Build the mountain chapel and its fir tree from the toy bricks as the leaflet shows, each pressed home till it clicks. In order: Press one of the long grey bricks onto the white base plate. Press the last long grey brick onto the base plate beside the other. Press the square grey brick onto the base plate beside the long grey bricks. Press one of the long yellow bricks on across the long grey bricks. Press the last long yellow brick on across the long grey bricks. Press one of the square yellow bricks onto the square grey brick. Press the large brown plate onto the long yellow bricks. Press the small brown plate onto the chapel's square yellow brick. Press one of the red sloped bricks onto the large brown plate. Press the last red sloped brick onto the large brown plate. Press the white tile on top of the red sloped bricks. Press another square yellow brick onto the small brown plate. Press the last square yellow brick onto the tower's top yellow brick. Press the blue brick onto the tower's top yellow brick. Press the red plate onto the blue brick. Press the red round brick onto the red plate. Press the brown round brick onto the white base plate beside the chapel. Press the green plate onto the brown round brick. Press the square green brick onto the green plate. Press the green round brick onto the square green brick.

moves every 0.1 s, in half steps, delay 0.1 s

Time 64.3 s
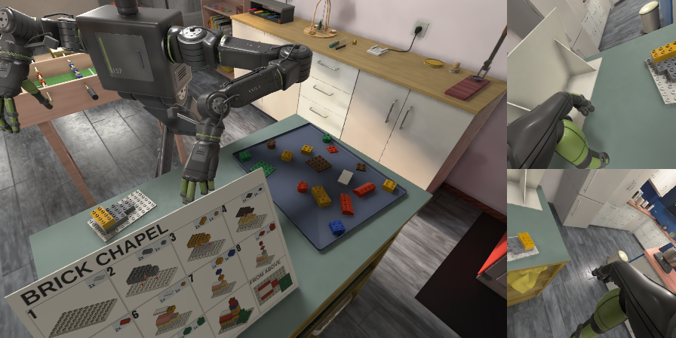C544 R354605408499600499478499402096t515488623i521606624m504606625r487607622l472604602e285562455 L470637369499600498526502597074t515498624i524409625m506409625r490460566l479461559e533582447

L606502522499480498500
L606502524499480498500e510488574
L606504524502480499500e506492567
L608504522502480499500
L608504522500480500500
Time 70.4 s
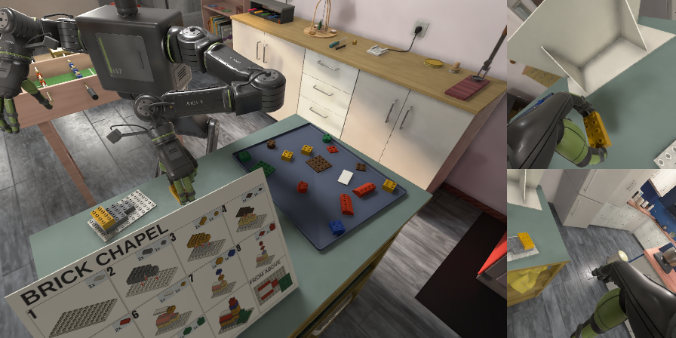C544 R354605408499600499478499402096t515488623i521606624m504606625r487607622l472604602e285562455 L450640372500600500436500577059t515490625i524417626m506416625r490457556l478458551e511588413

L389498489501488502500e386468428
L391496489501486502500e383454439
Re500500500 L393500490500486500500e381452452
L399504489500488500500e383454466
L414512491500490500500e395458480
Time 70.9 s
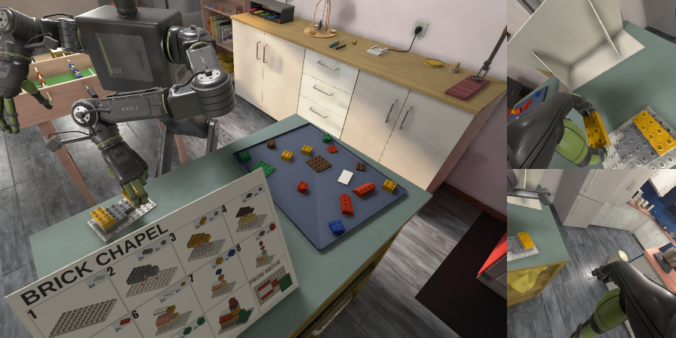C544 R354605408499600499478499402096t515488623i521606624m504606625r487607622l472604602e285561455 L421640369501600500426500568059t515490625i524417626m506416625r490457556l478458551e480580395

L436524493500492500500e420484489
L460530497
L485536500
L500524500499500502500
L502512501
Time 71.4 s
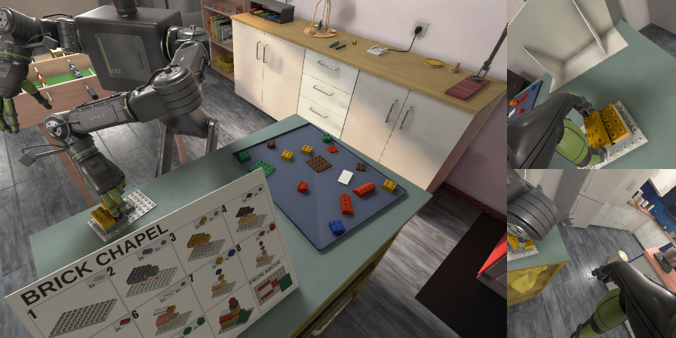C544 R353605408500600499478499402096t515488623i521606624m504606625r487607622l472604602e285561455 L408648367501600501423500564059t515490625i524417626m506416625r490457556l478458551e461578392

L502500501
hold
hold
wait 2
L504498501
hold
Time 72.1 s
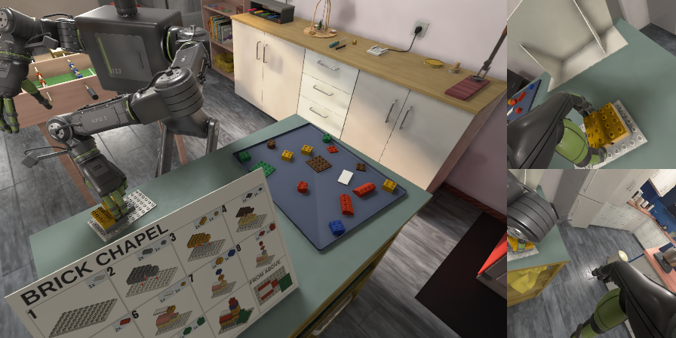C544 R353605408500600499478499402096t515488623i521606624m504606625r487607622l472604602e285561455 L408649367500600500423500564059t515490625i524417626m506416625r490457556l478458551e461579392

hold
hold
L500500500499498502500
L499500496497498503500
hold
L500502500
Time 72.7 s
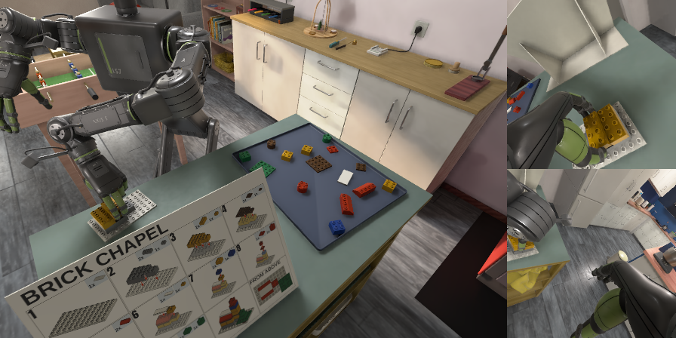C544 R353605408500600499478499402096t515488623i521606624m504606625r487607622l472604602e285561455 L408649366499600499423500563059t515490625i524417626m506416625r490457556l478458551e461579392

L501506502
L502506501
L502504501
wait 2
L502500501t500489499i499506499m500504499
L502498501t500496500i500502500m500501500
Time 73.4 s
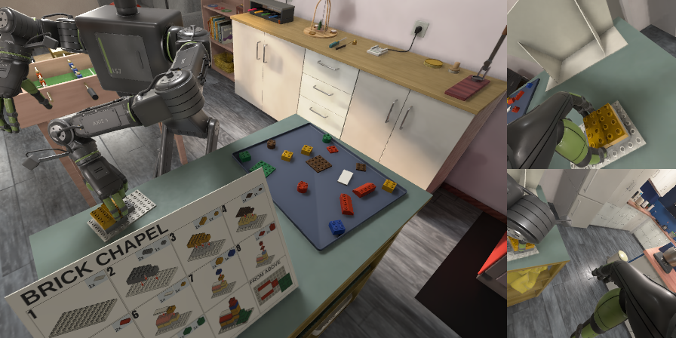C544 R353605408500600499478499402096t515488623i521606624m504606625r487607622l472604602e285561455 L408650366499600499423500563059t515491625i524417625m506416625r490457556l478458551e461580392

L503496503t500501500i500499500m500499500
L501492504t500503500i500497500m500497500
L501476502497500497500t500504500i500496500m500496500
L501462502493500491500
L505466496490500486500r500501502l500501501e475468501
L516480489489500482500i500499500m500499500l501502503e471462502
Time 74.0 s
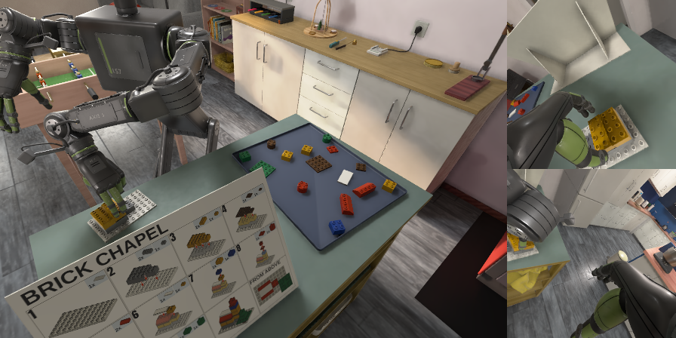C544 R354605408500600499478499402096t515488623i521606624m504606625r487607622l472604602e285561455 L408645366503600495423505563068t515495625i524412625m506412625r490457556l478458551e460578392

L528488480489500482500r500502506l501503504e484472502
L534492474492500486500r500501504l501501505e502488501
L528496480496500493500l500501504e506498500
L518500489r500500502l500500503e506498500
L509506495r500500502
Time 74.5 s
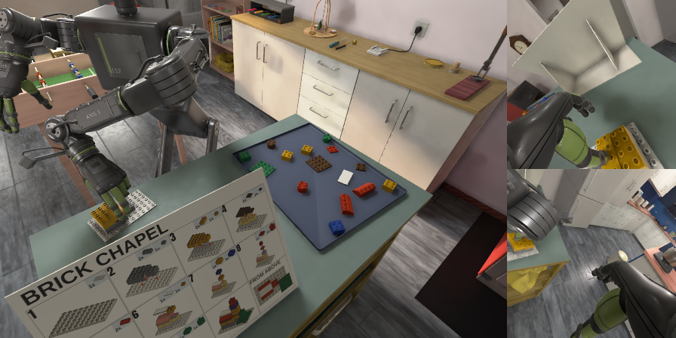C544 R354605408500600499478499402096t515488623i521606624m504606625r487607622l472604602e285561455 L415643360515598488424519562069t515495625i524412625m506411625r490459562l479461557e458571392

L504510499r500500502l500500502
L501520502r500500502
L501524502r500500502
L503530503
L505534503t502501500r500501501
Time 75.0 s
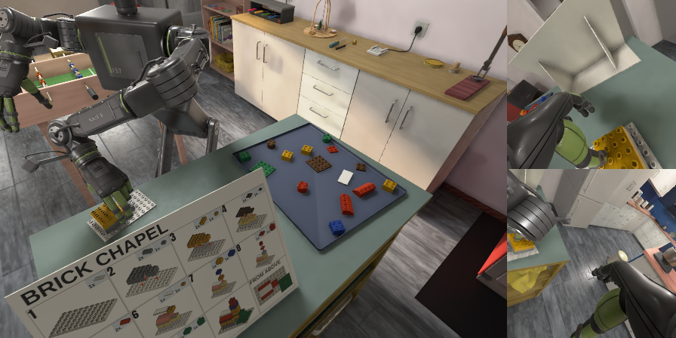C544 R353605408500600499478499402096t515488623i521606624m504606625r487607622l472604602e285561455 L415645360514598488424518562068t513494624i524412625m506411625r490459565l478461559e458573392

hold
hold
Lt504504501
hold
L507526502
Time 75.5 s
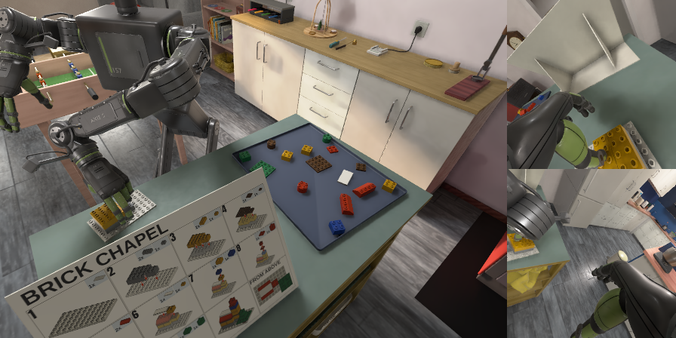C544 R353605408500600499478499402096t515488623i521606624m504606625r487607622l472604602e285562455 L415646360512599489424516563066t513493624i524412625m506411625r490460566l478461559e459574392

L507512502t505505501
L505494503
L502472501
L505450503496502495500t500497500i500506500m500506500
L527446509498514499500t498491500i500512500m500512500e538458508
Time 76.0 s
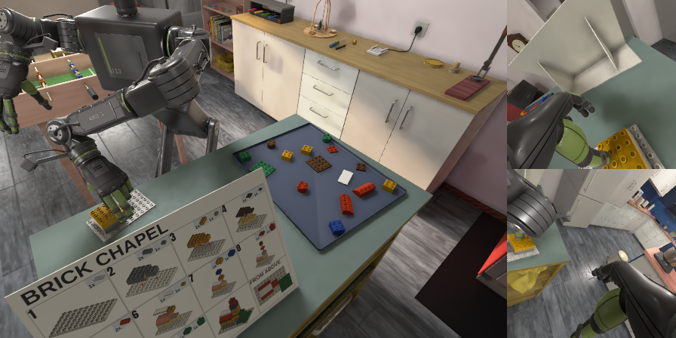C544 R353605407500600500478499402096t515488623i521606624m504606625r487607622l472604602e285562455 L416642359514598489424518563071t518498625i524412625m506411625r490460566l478461559e459572392

L551456513498528501500t498490500m500512500
R503498503500500500500 L566472513501534502500t498491500i500505500m500505500
L570488514502536501500t499491500i500503500m500503500
L572496511502538501500t500494499i499506499m500505499
R502498501 L570498512502538501500t500499500i500502500m500502500
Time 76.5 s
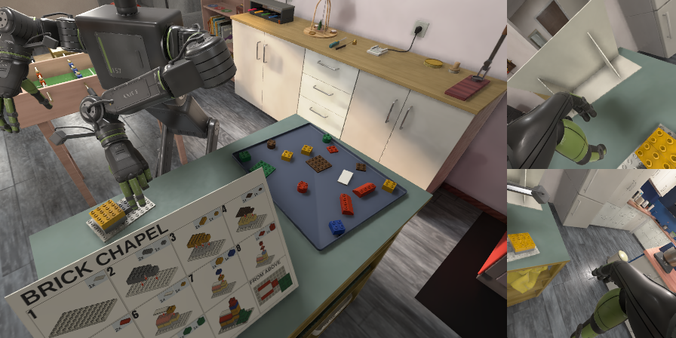C544 R354605408500600499478499402096t515488623i521606624m504606625r487607622l472604602e285561455 L430634362510599486445517581046t515484625i524423626m506423625r490460566l478461559e480564397

L566498515502538501500t500493499i500504500m500504499e600494555
L565500517502538499500t500499500i500498500m500499500e601504563
L562500520502538499500e608532574
L560500523502538501500e603544586
L559502527502538501500e593544596
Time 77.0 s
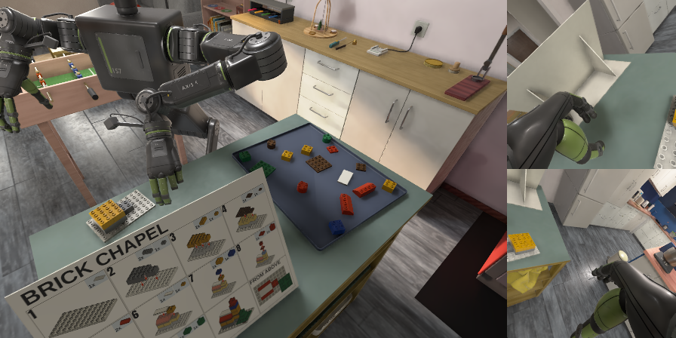C544 R354605408500600499478499402096t515488623i521606624m504606625r487607622l472604602e285561455 L448635366504599486478514596041t515481624i523425625m506426625r490460566l478461559e509566413

L558502529500538500500e586550607
L556502530502536499500
L557502532502536499500
L555502532502538499500
L553500535502538499500
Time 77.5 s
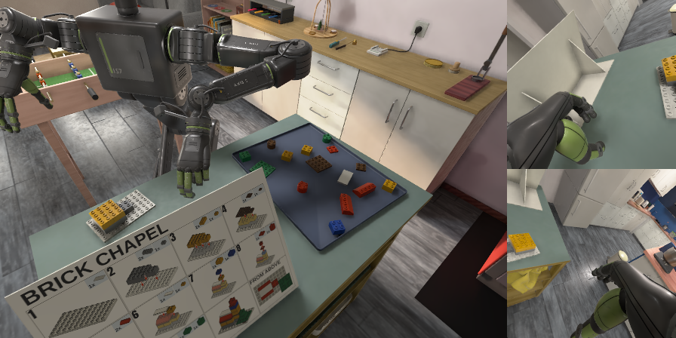C544 R354605408500600499478499402096t515488623i521606624m504606625r487607622l472604602e285562455 L464636374498599488513512598041t515481624i523425625m506425625r490460566l478461559e531579442

L551500535502538499500
L552502537501538498500
L550502538501538498500
L550502538503538497500
L548502538503540497500
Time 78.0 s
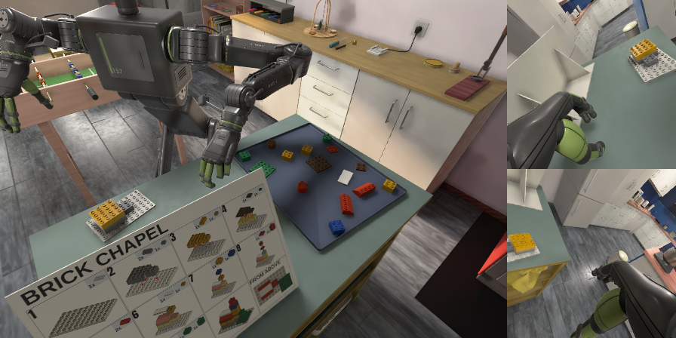C544 R354605408500600500478499402096t515488623i521606624m504606625r487607622l472604602e285562455 L478637384495599491546510588041t515481624i523425625m506425625r490460566l478461559e536590469

L549504540501540498500e493522550
L547502541501540498500
L545502541501540498500
L545502541501538498500
L545502541501538498500
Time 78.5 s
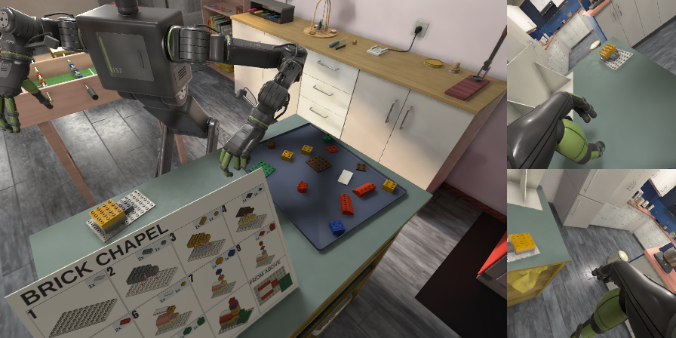C544 R354605408500600499478499402096t515488623i521606624m504606625r487607622l472604602e285561455 L492638395494600495575508565041t515481624i523425625m506425625r490460566l478461559e535595482

L545502541501540496500
L543502544503540495500e497510505
L543502544503538497500
L545502543501538498500
L545504541501538496500
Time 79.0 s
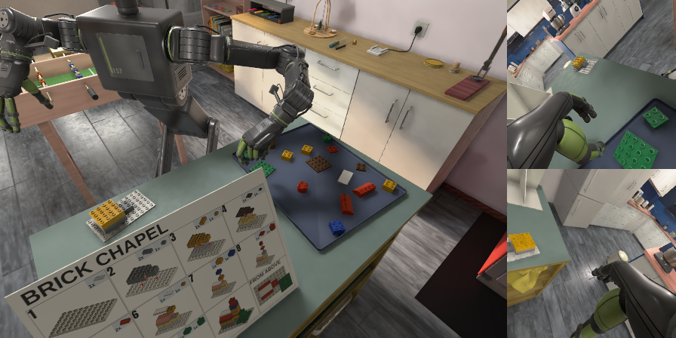C544 R354605408500600499478499402096t515488623i521606624m504606625r487607622l472604602e285562455 L504639406494600498594506534041t515481624i523425625m506425625r490460566l478461559e534597486

L545504541501538496500
L545504543501538496500
L545504543501538496500
L543504542501538496500e501500496
L543506542501538496500e502490499
